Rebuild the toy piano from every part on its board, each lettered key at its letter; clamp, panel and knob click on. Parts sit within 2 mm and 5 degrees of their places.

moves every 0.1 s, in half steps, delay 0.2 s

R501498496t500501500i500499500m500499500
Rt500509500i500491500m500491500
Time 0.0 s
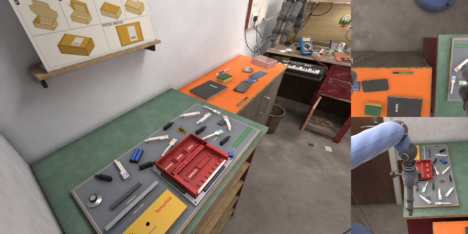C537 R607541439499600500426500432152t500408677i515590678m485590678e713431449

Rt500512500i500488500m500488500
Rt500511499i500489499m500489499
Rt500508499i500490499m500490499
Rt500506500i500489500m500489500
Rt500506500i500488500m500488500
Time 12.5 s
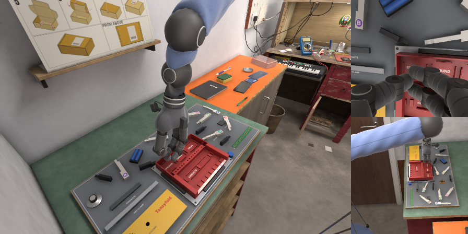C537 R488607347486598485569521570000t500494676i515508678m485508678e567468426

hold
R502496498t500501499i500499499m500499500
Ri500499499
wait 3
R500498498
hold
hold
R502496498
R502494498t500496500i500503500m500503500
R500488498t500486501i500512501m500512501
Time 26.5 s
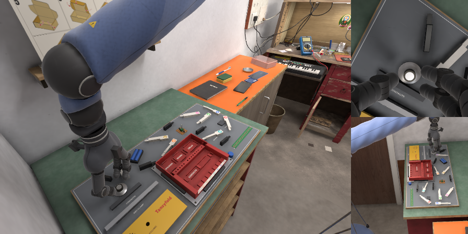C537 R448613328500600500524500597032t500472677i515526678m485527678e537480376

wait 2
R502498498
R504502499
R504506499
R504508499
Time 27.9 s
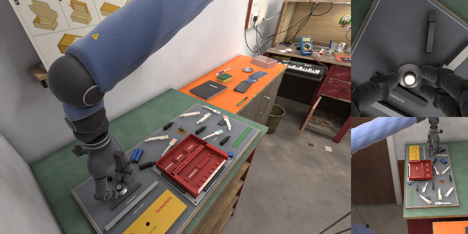C537 R449618328500600500524500597032t500472677i515526678m485527678e536483375

hold
hold
hold
Rt500505500i500495500m500494500
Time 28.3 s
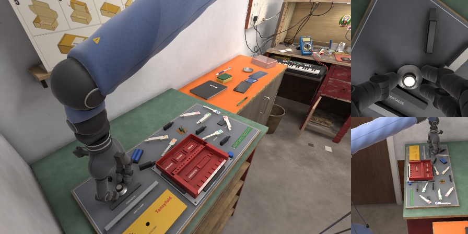C537 R449619328500600500524500597032t500472677i515526678m485527678e536484375

hold
Rt500505500i500495500m500494500
Rt500505500i500495500m500494500
Rt500505500i500495500m500499500
Rt500501500i500499500m500498499
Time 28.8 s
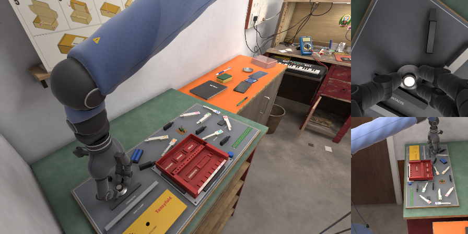C537 R449619328500600500524500597021t500478677i515521678m485521679e536484375

Rt500504498i500497498m500496498
Rt500506497i500495498m500493498
Rt500508497i500494498m500492498
Rm500492497
R502492498
R504482499
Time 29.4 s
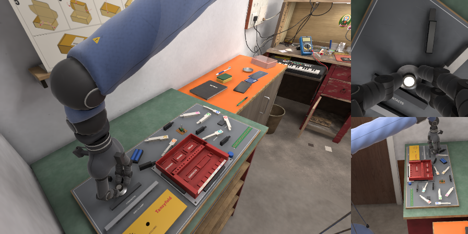C537 R449619328500600500524500597019t500479676i515521678m485521679e536484375

R511466504498504502500
R527446511496510501500
R546438525494518501500
R569446533489526502500
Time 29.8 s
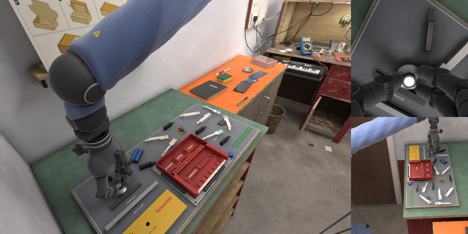C537 R450616328500600500525500597019t500479676i515521678m485521679e537481377

R586468542487532504500e557478622
R595486547487536506500e567490628
R599494546487538506500e574506631
R596500544487536506500e576520623
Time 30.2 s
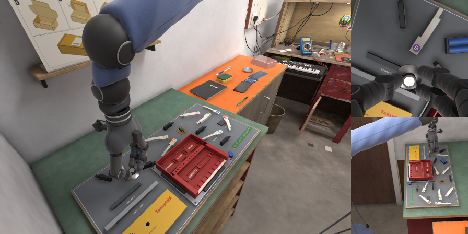C537 R463606335496600493542507591019t500479676i515521678m485521679e547474399

R586500540489532504500
R566502530491524505500
R545504518493516503500
R523506508
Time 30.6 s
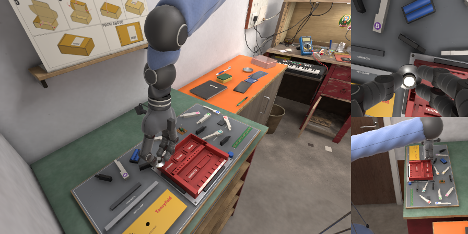C537 R482605344488598487563518576019t500479676i515521678m485521679e563475424

R508504501
R500500498500500498500
hold
R502496498
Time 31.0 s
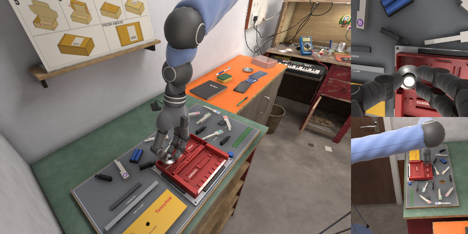C537 R488607347486598485568521571019t500479676i515521678m485521679e569477431

hold
R502498498
hold
hold
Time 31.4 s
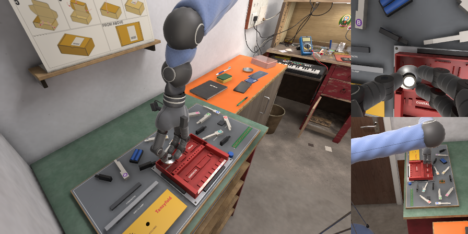C537 R488607347486598485568520570019t500479676i515521678m485521679e569477431

hold
R502496500500500502500
R502496502499498504500
R501500504
R502506502
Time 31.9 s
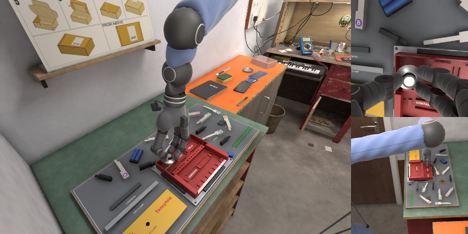C537 R488607348486598485568521571019t500479676i515521678m485521679e569477431

R502508498
R501508496
R501510496
R502510498
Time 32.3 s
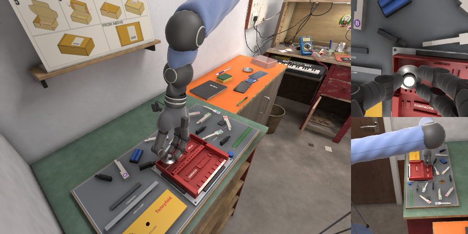C537 R488609348485598484567522571019t500479676i515521678m485521679e570478432

R502510498
R502508498
R502508498
R502508498
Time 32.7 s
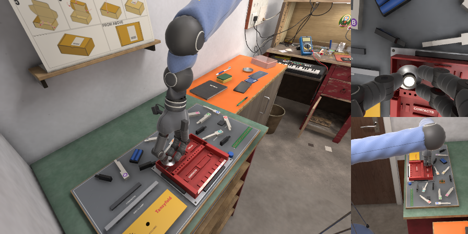C537 R488611348485598484567522571019t500479676i515521678m485521679e569480432

R500510498
R500508498
R500506498
R503504496
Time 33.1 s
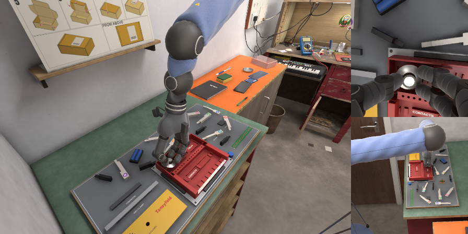C537 R488614348485598484567522571019t500479676i515521678m485521679e569482432

R503502496
hold
hold
Ri500494498
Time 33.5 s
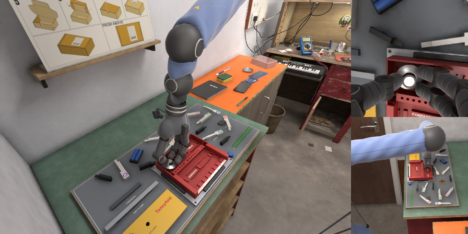C537 R488615348485598484567522571019t500479676i515521678m485521679e568483432

Rt500505498i500496498m500495498
Rt500500499i500500499m500499499
Rt500496500i500503500m500503499
Rt500496500i500503500
Rm500503500
hold
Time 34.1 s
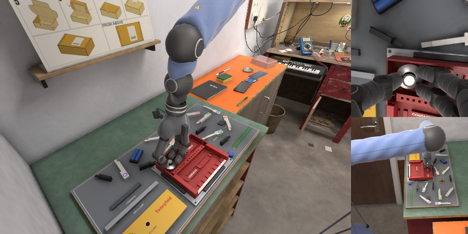C537 R488615348485598484567522571023t500477676i515522678m485522678e568483432

R500492498t500498501i500502501
R500486498i500503501
R500476498t500498501i500501500e504484501
R502468498
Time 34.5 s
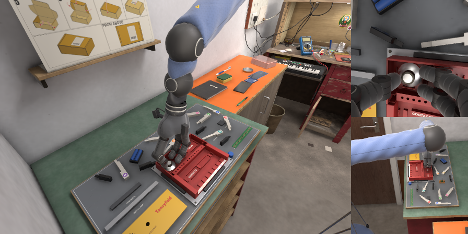C537 R488614348485598484567522571026t500475676i515524678m485524678e568482432

R500460498t500500499
R501458496t500501500
R500464498
R502476498
